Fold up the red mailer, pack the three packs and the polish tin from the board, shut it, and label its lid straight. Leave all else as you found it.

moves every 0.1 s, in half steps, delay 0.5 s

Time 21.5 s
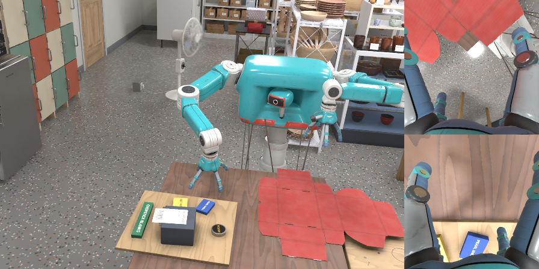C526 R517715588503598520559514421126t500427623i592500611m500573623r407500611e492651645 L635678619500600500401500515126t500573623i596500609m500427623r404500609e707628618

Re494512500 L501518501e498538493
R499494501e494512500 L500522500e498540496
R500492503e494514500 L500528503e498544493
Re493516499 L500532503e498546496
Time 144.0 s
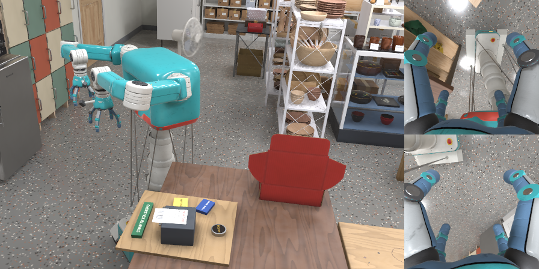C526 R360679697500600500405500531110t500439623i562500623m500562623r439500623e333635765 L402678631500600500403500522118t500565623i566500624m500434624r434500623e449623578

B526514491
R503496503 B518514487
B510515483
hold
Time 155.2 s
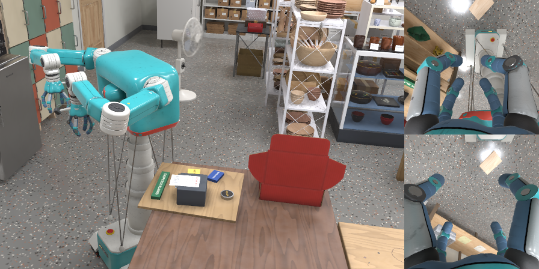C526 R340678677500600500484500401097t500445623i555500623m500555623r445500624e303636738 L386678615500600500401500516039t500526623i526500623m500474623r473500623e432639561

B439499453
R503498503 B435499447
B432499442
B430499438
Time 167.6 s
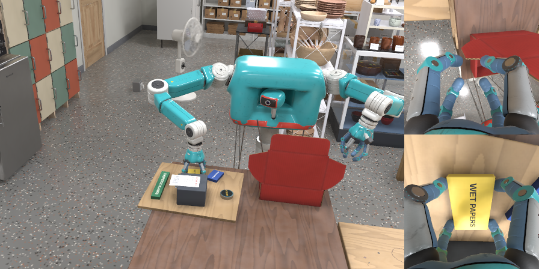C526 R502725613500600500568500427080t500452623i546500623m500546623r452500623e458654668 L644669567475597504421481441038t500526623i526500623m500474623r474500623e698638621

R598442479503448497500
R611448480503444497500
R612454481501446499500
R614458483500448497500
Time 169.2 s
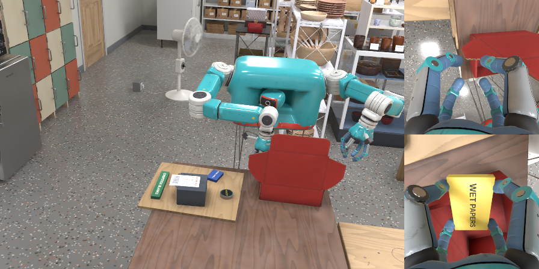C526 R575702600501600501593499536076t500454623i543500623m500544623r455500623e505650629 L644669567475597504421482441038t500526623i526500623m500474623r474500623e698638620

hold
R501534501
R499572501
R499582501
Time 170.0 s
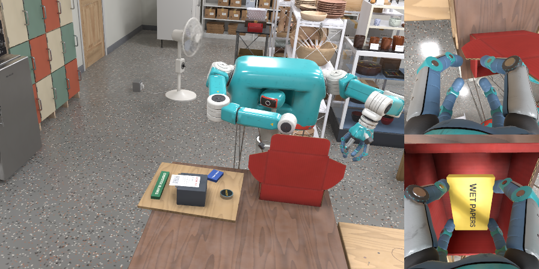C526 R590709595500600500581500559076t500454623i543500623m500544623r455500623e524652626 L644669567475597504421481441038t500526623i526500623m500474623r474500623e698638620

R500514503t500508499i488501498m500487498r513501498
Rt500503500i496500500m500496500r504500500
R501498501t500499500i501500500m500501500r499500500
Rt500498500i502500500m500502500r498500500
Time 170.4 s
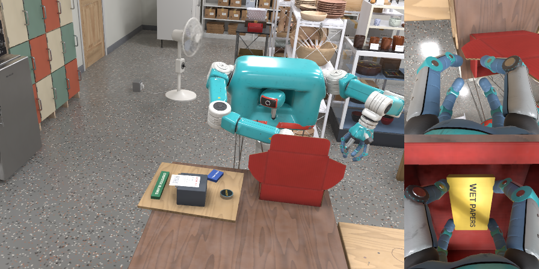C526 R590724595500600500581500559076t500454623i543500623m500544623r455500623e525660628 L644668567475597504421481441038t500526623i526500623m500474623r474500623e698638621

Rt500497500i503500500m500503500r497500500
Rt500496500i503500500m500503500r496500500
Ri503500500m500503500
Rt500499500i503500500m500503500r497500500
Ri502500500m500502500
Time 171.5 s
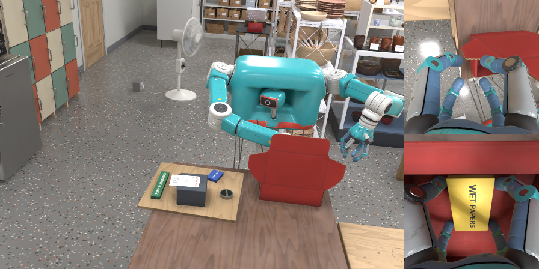C526 R590728595500600500581500559087t500449623i549500623m500549623r449500623e526662628 L644669567475597504421482441038t500526623i526500623m500474623r474500623e698638621

R496412504t500496500i505500500m500505500r497500500
R473406524500504500500i506500500m500506500
R442416542500510500500
R408446543503512500500i502500500
R384478540503514500500
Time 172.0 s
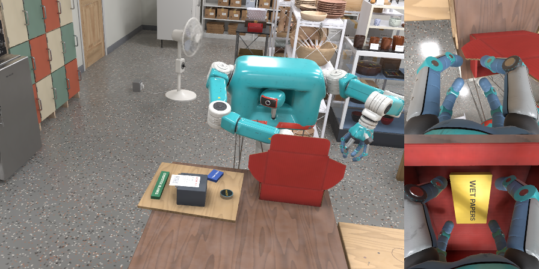C526 R590722595500600500581500559087t500449623i549500623m500549623r448500623e525660628 L644669567475597504421482441038t500526623i526500623m500474623r474500623e698638621

R373500535501514501500e379496540
R370510532500516500500e380496553
R372516529500518500500
R372520527501520501500
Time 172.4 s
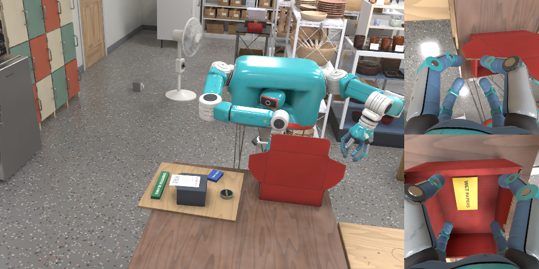C526 R581704601501600500584500555096t500445623i554500623m500554623r446500623e516652627 L644669567474597504421481441038t500526623i526500623m500474623r474500623e698638621

R372522527501522501500
R381520526500522500500
R427510517499514501500
R478500507
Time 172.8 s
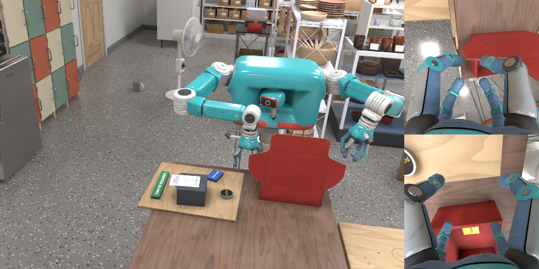C526 R553704608501600500590499544096t500445623i555500623m500555623r446500623e489650635 L644669567474597504421481441038t500526623i526500623m500474623r474500623e698638620

R500498500
hold
hold
hold
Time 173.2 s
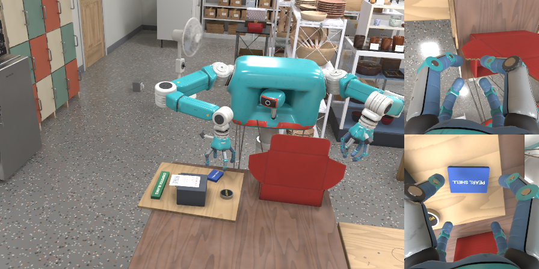C526 R526709613501600500596499530096t500445623i555500623m500555623r446500623e468650653 L644668567475597504421482441038t500526623i526500623m500474623r474500623e698638621

R497524500
R493552502t500502500i499500500m500499500r501500500
R494560503t500501500
R497550503t500504500i496500500m500496500r504500500
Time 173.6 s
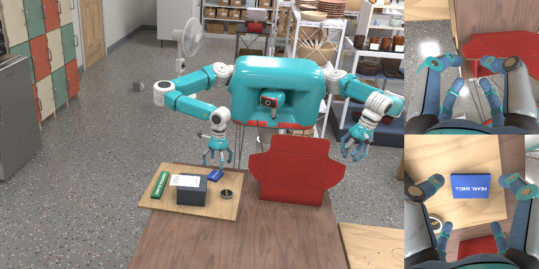C526 R526710613500600500596500529096t500445623i555500623m500555623r446500623e466649655 L644669567475597504421482441038t500526623i526500623m500474623r474500623e698638621

R500538503i495500500m500495500r505500500
R501526501t500502500i497500500m500497500r503500500
R501514501t500502500i495500500m500495500r505500500
Rt500507500i489500500m500489500r512500500
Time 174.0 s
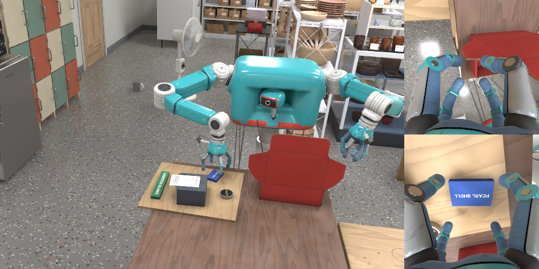C526 R525717613500600500596500529095t500446623i554500623m500555623r446500623e466652655 L644669567475597504421482441038t500526623i526500623m500474623r474500623e698638621

R499500501t500503500i495500500m500495500r505500500
Rt500502500i495500500m500495500r505500500
Rt500502500i495500500m500495500r505500500
Rt500504500
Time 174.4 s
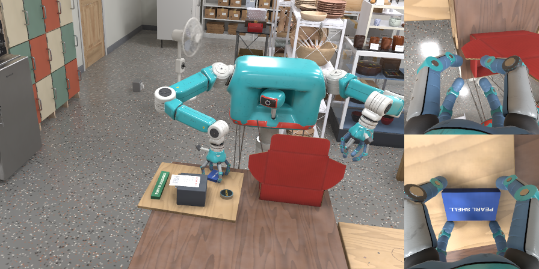C526 R525725613500600500596500529088t500449623i550500623m500551623r450500623e467657655 L644669567475597504421482441038t500526623i526500623m500474623r474500623e698638621

Rt500505500i495500500m500495500r505500500
Rt500501500i499500500m500499500r505500500
Rt500503499i493500499m500493499r507500499
Rt500508499i486500498m500486498r513500498
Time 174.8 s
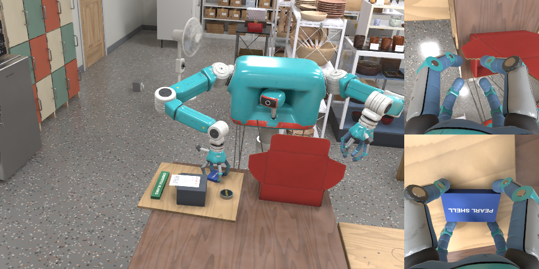C526 R525725613500600500596500529079t500453623i545500623m500545623r456500623e467658655 L644669567475597504421481441038t500526623i526500623m500474623r474500623e698638621

Rt500513498i481500496m500481496r519500496
R500498503m500483497
R500492503t500510498m500485497
R506480500500502500500i482500497
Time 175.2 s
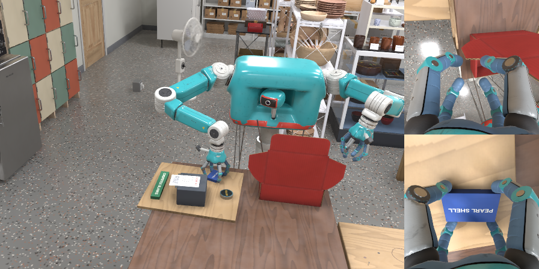C526 R525725613500600500596500529075t500456623i544500623m500544623r458500623e467658655 L644669567475597504421481441038t500526623i526500623m500474623r474500623e698638621

R538450489500514500500
R577426478501526499500e546478444
R602426475503536500500
R609438476503542500500
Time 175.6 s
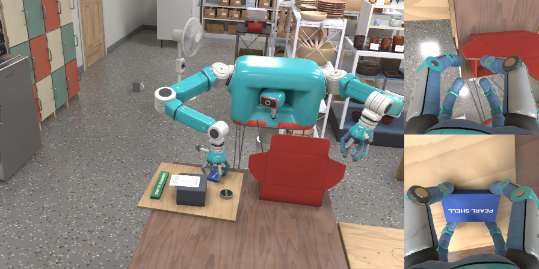C526 R525726613500600500596500529068t500459623i541500623m500540623r460500623e467658655 L644669567475597504421482441038t500526623i526500623m500474623r474500623e698638621

R614448477501544499500
R619456477501546499500
R622466477501546501500
R622472477500548500500
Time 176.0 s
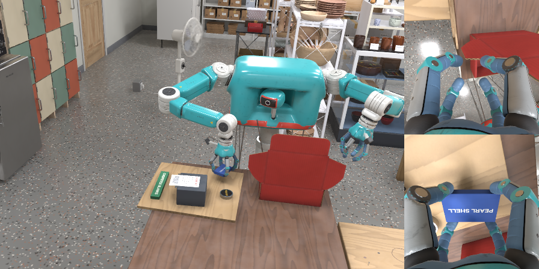C526 R536714610501600500599499516068t500459623i541500623m500540623r460500623e472655649 L644669567475597504421482441038t500526623i526500623m500474623r474500623e698638620

R622478477500548500500
R624482475499548501500
R625490474497550500500
R622496474496550502500e631484496
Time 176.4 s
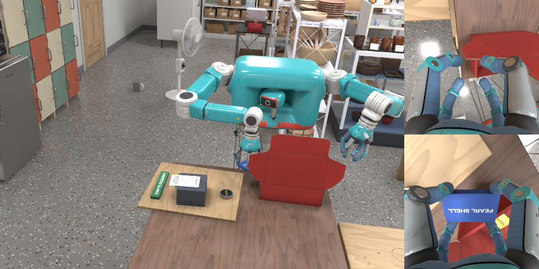C526 R562704605501600502598499482068t500459623i541500623m500540623r460500623e492653635 L644669567475597504421482441038t500526623i526500623m500474623r474500623e698638621

R609506470496548502500e626484507
R600516465497546500500
R570516474497534500500
R529506489
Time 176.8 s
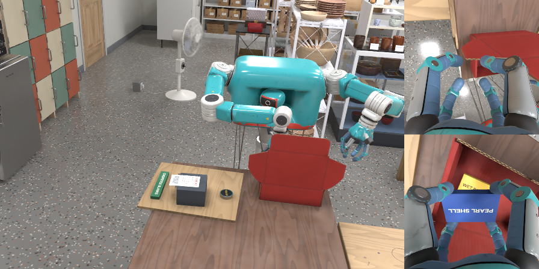C526 R589700599501600502585501448068t500459623i541500623m500540623r460500623e518652626 L644669567475597504421482441038t500526623i526500623m500474623r474500623e698638621

hold
R497498500499500499500
hold
hold
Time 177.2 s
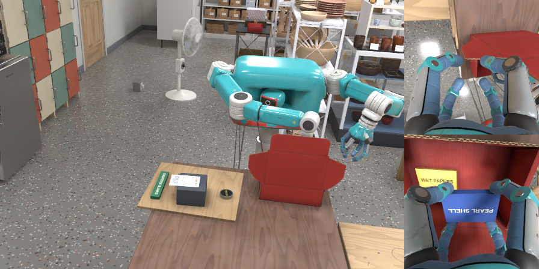C526 R612703592500600501562501421067t500459623i541500623m500540623r460500623e547649628 L644669567475597504421482441038t500526623i526500623m500474623r474500623e698638621

R499520504
R497556506
R500578506
R500578503
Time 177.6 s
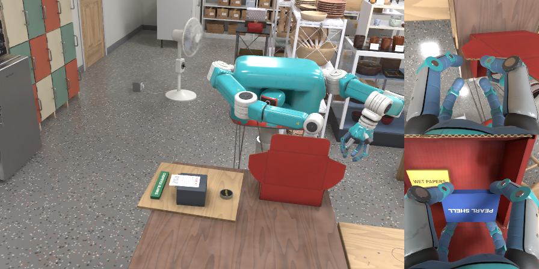C526 R614704591500600500559500419067t500459623i541500623m500540623r460500623e552649630 L644669567475597504421482441038t500526623i526500623m500474623r474500623e698638621

R500554503
R499524501
hold
hold
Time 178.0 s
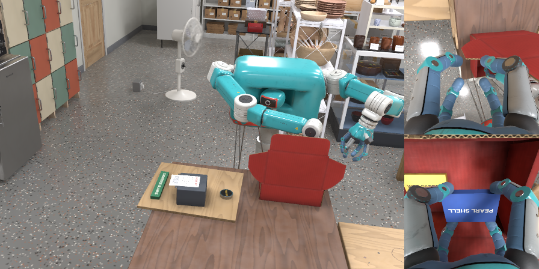C526 R614712592500600500559500419067t500459623i541500623m500540622r460500623e552653630 L644669567475597504421481441038t500526623i526500623m500474623r474500623e698638621

R500498503i484500497m500486498r516500497
R496510504500500494500t500504499i492500499m500493499r508500499
R490520505498500490500t500499500i500500501m500501500r500500501
R492520503498500493500t500498500i501500500m500502500r499500500
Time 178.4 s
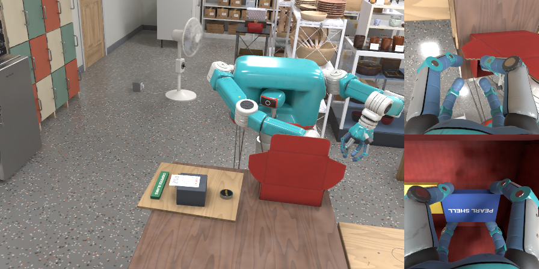C526 R614722592500600500559500419067t500459623i541500623m500540622r460500623e554659632 L644669567475597504421482441038t500526623i526500623m500474623r474500623e698638621

R497516503t500498500i502500500m500503500r498500500
R500508503t500497500i503500500m500503500r497500500
Ri503500500r497500500
Rt500498500i503500500m500502500r497500500
Ri501500500
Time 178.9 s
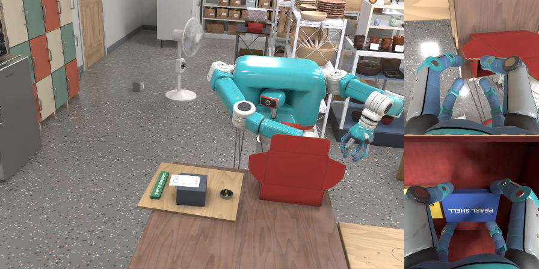C526 R613725592504600499559497419069t500458623i543500623m500541623r459500623e550662632 L644669567475597504421481441038t500526623i526500623m500474623r474500623e698638621

R501498501r497500500
hold
R501494501
R499480501
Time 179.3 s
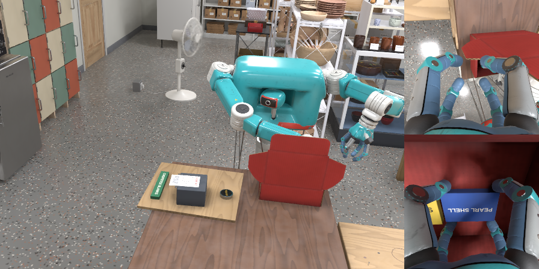C526 R612727592505600499559496419076t500455623i545500623m500544623r456500623e550663632 L644669567475597504421481441038t500526623i526500623m500474623r474500623e698638621

R499460501m500501500
R496434502502500504500e495460487
R486418506502500510500t500496500i504500500m500505500r497500500
R456428522r496500500
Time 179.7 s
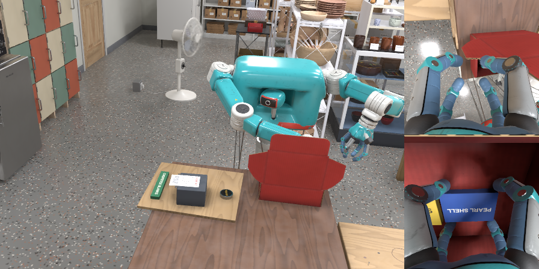C526 R612727592505600499559496419078t500454623i547500623m500545623r454500623e550663632 L644669567475597504421481441038t500526623i526500623m500474623r474500623e698638621

R421448539502500504500
R394460541
R383466536503498500500
R374474528506498500500e370496508
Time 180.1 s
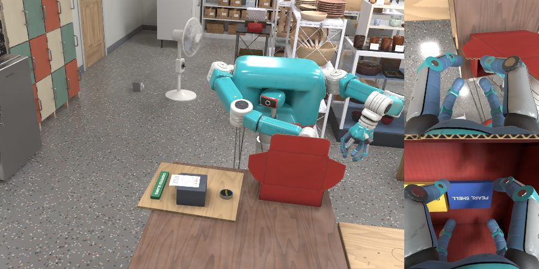C526 R612717592503600500559498419079t500454623i547500623m500546623r453500623e548659630 L644669567475597504421482441038t500526623i526500623m500474623r474500623e698638621

R366478521e375488518
R365482514504498501500
R366486510
R366490507
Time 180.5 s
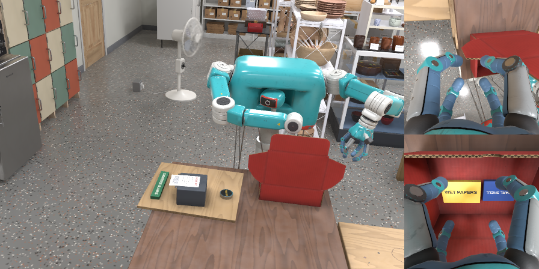C526 R593706599500600500559500419087t500450623i550500623m500550623r450500623e530655626 L644669567475597504421481441038t500526623i526500623m500474623r474500623e698638621

R366492504
R366492501501500501500
R367494500
R368496496
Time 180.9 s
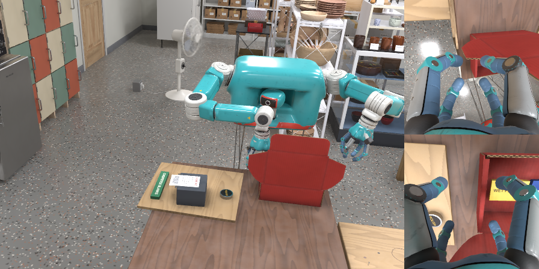C526 R564702603500600503560502420087t500450623i550500623m500550623r450500623e501653630 L644669567474597504421481441038t500526623i526500623m500474623r474500623e698638621

R367498494
R367498491499500499500
R366500489497500500500
R366500486497502500500e467480548
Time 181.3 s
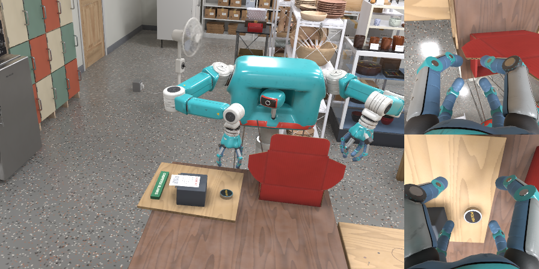C526 R534701604500600503560503420087t500450623i550500623m500550623r450500623e478651643 L644669567474597504421481441038t500526623i526500623m500474623r474500623e698638621

R369502483497502500500e475480539
R370504476
R371508469496500502500
R406506476
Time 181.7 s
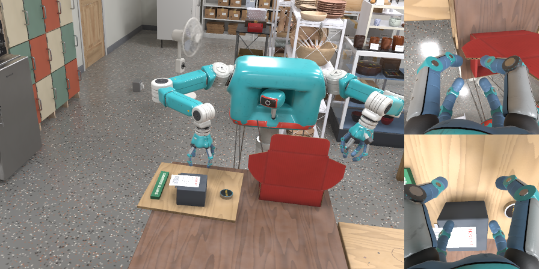C526 R505701602500600503560502420087t500450623i550500623m500550623r450500623e464647658 L644669567474597504421481441038t500526623i526500623m500474623r474500623e698638621

R460502490
hold
hold
hold
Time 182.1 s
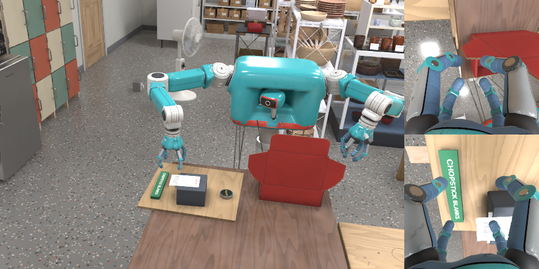C526 R475702596501600501560500420087t500450623i550500623m500550623r450500623e458644666 L644669567475597504421481441038t500526623i526500623m500474623r474500623e698638620

hold
R501496501
R503496500
hold
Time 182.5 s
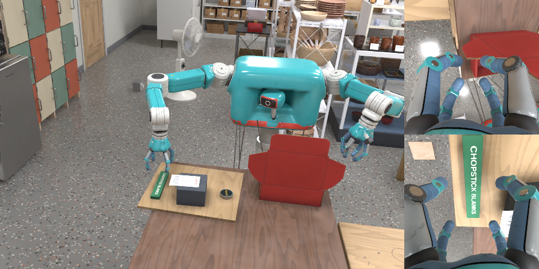C526 R467703594500600500560500420087t500450623i550500623m500550623r449500623e458645666 L644669567475597504421481441038t500526623i526500623m500474623r474500623e698638620

hold
R500500506t500502501m500498501r501500500
R505518521t500506501i496500500m500494501r505500500
R510540534500498500500t500506500
R504552525t500503500i495500500m500495500r505500500
R498554511t500503500i495500500m500496500r505500500
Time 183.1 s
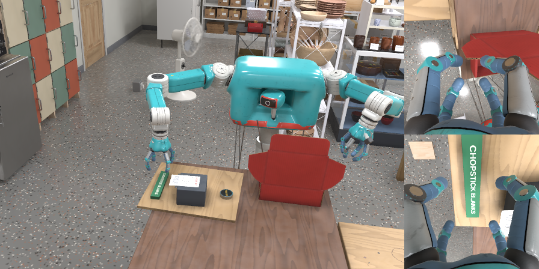C526 R467703594500600500560500420087t500450623i550500623m500550623r449500623e458645666 L644669567475597504421482441038t500526623i526500623m500474623r474500623e698638620

R493550507t500501500i499500500m500499500r501500500
R491542510t500505499i494500499m500494499r507500499
R499532504t500503500i497500500m500498500r503500500
R511526494t500504500i494500500m500495500r505500500
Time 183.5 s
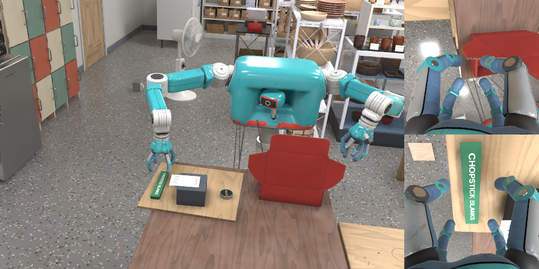C526 R468708597500600500560500420078t500455623i548500623m500546624r453500623e457646669 L644669567475597504421482441038t500526623i526500623m500474623r474500623e698638620

R511522494t500500501i499500500m500501500r500500501
R504518498t500499500m500501500
R500510503r499500500
R500502503t500505500i496500500m500495500r505500500
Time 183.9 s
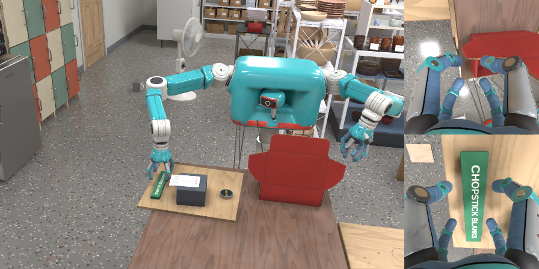C526 R467719599500600500560500420071t500458623i544500623m500542623r457500623e456651670 L644669567475597504421482441038t500526623i526500623m500474623r474500623e698638620

Rt500505500i495500500
Rt500505500i495500500r505500500
Rt500505500i495500500m500495500r506500500
Rt500505500i495500500m500495500r506500500
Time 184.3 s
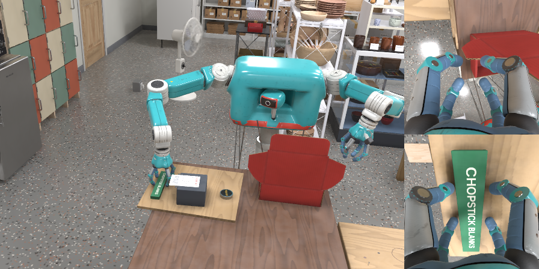C526 R468725598500600500560500420067t500460623i540500623m500540623r459500623e458654668 L644669567475597504421482441038t500526623i526500623m500474623r474500623e698638620

Rt500505500i495500500m500495500r506500500
Rt500501500i500500499m500494500r506500500
R500500503i501500500r501500500
Rt500504499i494500499m500496499r505500498
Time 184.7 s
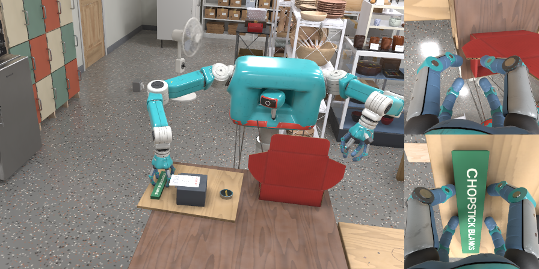C526 R469725598500600500560500420061t500464623i537500623m500538623r464500623e458654668 L644669567475597504421481441038t500526623i526500623m500474623r474500623e698638620

Rt500510497i487500497m500490497r511500496
Rt500514496i481500495m500483495r517500494
Ri481500494m500482494r517500494
R499498501
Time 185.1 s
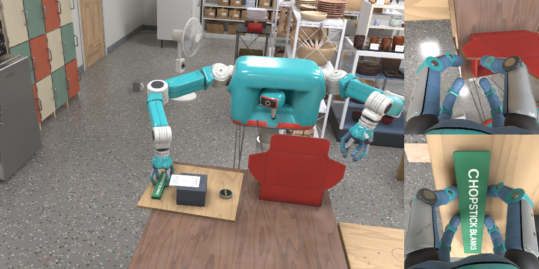C526 R468725598500600500560500420054t500468624i535500623m500535624r468500624e458654668 L644669567475597504421481441038t500526623i526500623m500474623r474500623e698638620

R499490501i483500495
R497476503500496500500
R492434514500486500500m501484495r515500495
R493396529500474500500
R518386536500460500500e482434532
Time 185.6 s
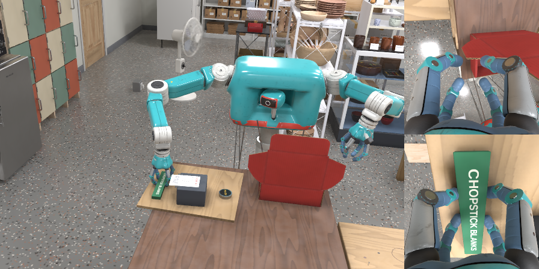C526 R469725598500600500560500420050t500470623i532500623m500533623r471500623e458654668 L644669567475597504421481441038t500526623i526500623m500474623r474500623e698638620

R553398537501448499500
R585422532501444499500
R609446524501446499500
R621466519501450499500
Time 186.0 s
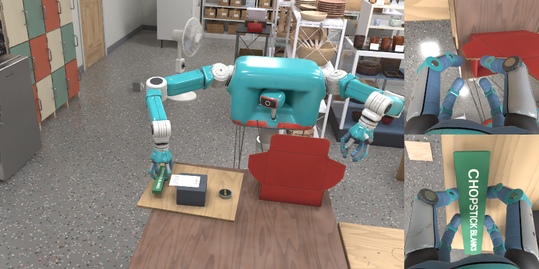C526 R467716601500600500566500425049t500470623i532500623m500533623r471500623e456651670 L644669567475597504421482441038t500526623i526500623m500474623r474500623e698638620

R625480515501452499500
R628490509500456500500
R626498505500458500500t500512496i482500494m501484495
R626504502501462499500m501484495e552520423
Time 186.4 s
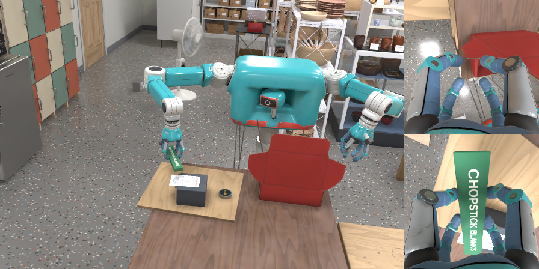C526 R481697608500600500589500455049t500470623i532500623m500533623r471500623e454639675 L644669567475597504421482441038t500526623i526500623m500474623r474500623e698638620

R627506500501464499500m501484495
R629508496499466499500m502484495
R627512495499468499500m502484495
R626512491499470499500m502484495
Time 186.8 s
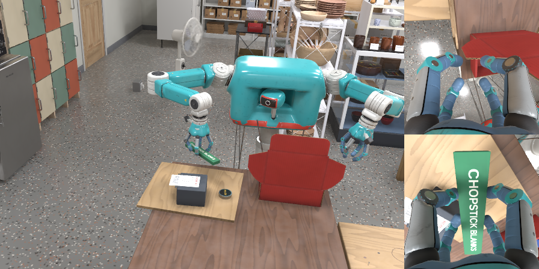C526 R509693610500600501599501490049t500470623i532500623m500533623r471500623e458642665 L644669567475597504421482441038t500526623i526500623m500474623r474500623e698638620

R625514488499470499500m502484495
R625516485499470499500m502484495
R624516481499472499500m502484495
R623516472499474499500m502484495
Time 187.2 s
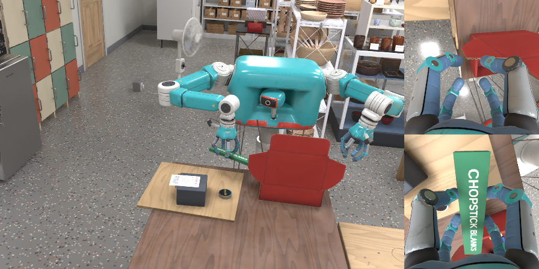C526 R537696610500600501599500517049t500470623i532500623m500533623r471500623e472647648 L644669567475597504421482441038t500526623i526500623m500474623r474500623e698638621

R620514467499476499500m502484495
R617512456499476499500m502484495
R606508450499476499500m502484495
R562504468499486499500m502484495
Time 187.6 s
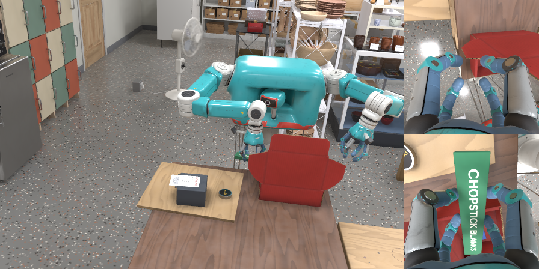C526 R565699606500600501592500539049t500470623i532500623m500533623r471500623e494651633 L644669567475597504421482441038t500526623i526500623m500474623r474500623e698638621

R519498491m502484495
Rm502484495
R499496501m503484495
Rm503484495
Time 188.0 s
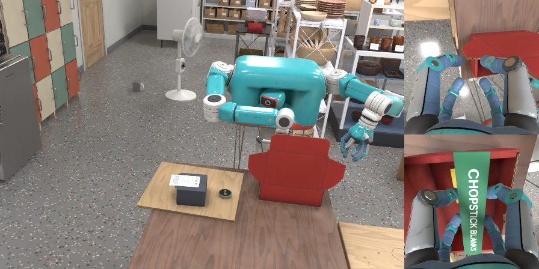C526 R591703598500600501583500556049t500470623i532500623m500533623r471500623e520652626 L644669567475597504421482441038t500526623i526500623m500474623r474500623e699638621

Rm503484495
Rm503484495
R497498500m503484495
Rm503484495
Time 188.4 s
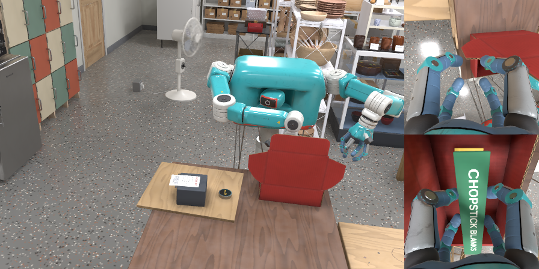C526 R596703595500600500581500559049t500470623i532500623m500533623r471500623e530652626 L644668567475597504421482441038t500526623i526500623m500474623r474500623e699638621

R499496501m503484495
Rm503484495
Rm503484496
R500514500m503484496
